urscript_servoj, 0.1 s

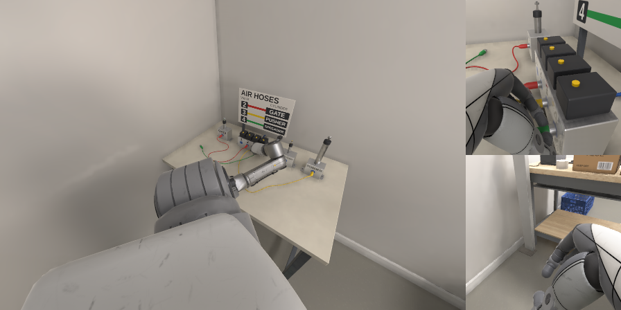R joints -7 31 -21 135 -2 -74 87, 505 -272 910, 37 44 -82, 77 -64 0, 10, tips 17 32 122, 18 70 124, 7 47 80, -11 44 72. L joints 10 33 9 76 -19 -87 129, 502 744 837, 39 38 -84, 65 -76 -4, 1, tips 17 -37 122, 20 -60 123, 7 -49 67, -11 -47 60. Torso joints 777. Base. Head 70 41. Camera 82 80 1484, 25 71 -66, 94 -34 0
servoj([-0.1141, 0.5491, -0.3648, 2.3584, -0.0264, -1.2979, 1.5250]) # right
rq_move(230) # right
set_thumb([0.017, 0.032, 0.122]) # right
set_index([0.018, 0.070, 0.124]) # right
set_middle([0.007, 0.047, 0.080]) # right
set_ring([-0.011, 0.044, 0.072]) # right
servoj([0.1821, 0.5728, 0.1650, 1.3224, -0.3393, -1.5110, 2.2546]) # left
rq_move(252) # left
set_thumb([0.017, -0.037, 0.122]) # left
set_index([0.020, -0.060, 0.123]) # left
set_middle([0.007, -0.049, 0.067]) # left
set_ring([-0.011, -0.047, 0.060]) # left
set_torso([0.777])
set_base([0.000, 0.000, 0.0000])
set_head([1.2250, 0.7192])

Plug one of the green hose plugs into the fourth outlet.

rq_move(229) # right
set_thumb([0.016, 0.031, 0.122]) # right
set_index([0.017, 0.070, 0.124]) # right
servoj([0.1823, 0.5725, 0.1647, 1.3211, -0.3401, -1.5102, 2.2560]) # left
rq_move(255) # left
set_thumb([0.018, -0.048, 0.119]) # left
set_index([0.021, -0.052, 0.119]) # left
set_ring([-0.011, -0.048, 0.059]) # left
set_head([1.2240, 0.7194])
